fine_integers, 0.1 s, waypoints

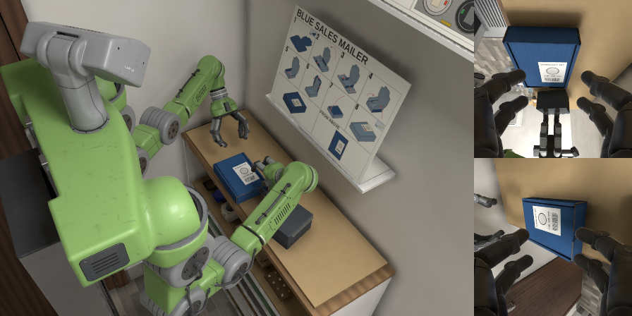R 500 123 999, 2 70 -71, -1 -71 -71, 54, tips 19 -35 147, 18 34 146, -18 34 147, -18 -34 147. L 506 325 1001, -1 -59 -81, 100 -2 0, 64, tips 19 40 147, 18 -40 147, -18 -40 147, -18 40 147. Base. Camera -31 -619 2050, 35 59 -73, 86 -51 0
50048,12278,99911,-23589,245,-125,5362,1857,-3512,14695,1842,3450,14646,-1842,3435,14705,-1842,-3447,14680,50578,32501,100122,18848,18430,-6124,6410,1877,4022,14661,1842,-3989,14662,-1842,-3968,14670,-1842,3958,14675,0,0,0

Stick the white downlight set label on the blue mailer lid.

done
